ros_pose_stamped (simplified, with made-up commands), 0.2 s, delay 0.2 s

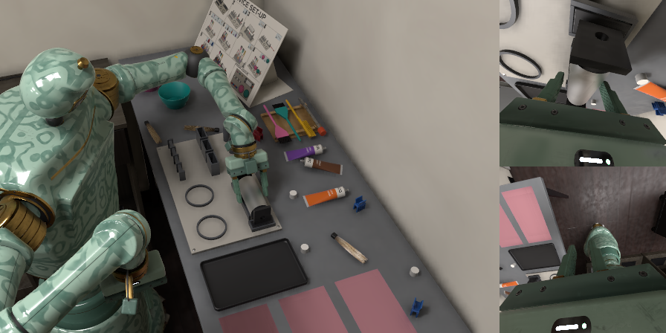R 383 -343 262, 0 0 -100, -84 -54 1, 25. L 518 164 48, 23 -41 -88, 87 49 0, 68. Base. Camera 674 -835 1160, -12 70 -70, 99 17 0
right_pose: {position: {x: 0.3827, y: -0.3434, z: 0.2625}, orientation: {x: 0.878, y: -0.479, z: -0.001, w: 0.002}}
right_gripper: {position: 0.0255}
left_pose: {position: {x: 0.5179, y: 0.1637, z: 0.0477}, orientation: {x: 0.491, y: 0.837, z: -0.122, w: 0.210}}
left_gripper: {position: 0.0678}
base: {forward: 0.0000, left: 0.0000, turn_left: 0.000}

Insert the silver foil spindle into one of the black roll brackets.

right_pose: {position: {x: 0.3824, y: -0.3436, z: 0.2624}, orientation: {x: 0.878, y: -0.478, z: -0.001, w: 0.002}}
left_pose: {position: {x: 0.5222, y: 0.1801, z: 0.0979}, orientation: {x: 0.492, y: 0.838, z: -0.111, w: 0.209}}
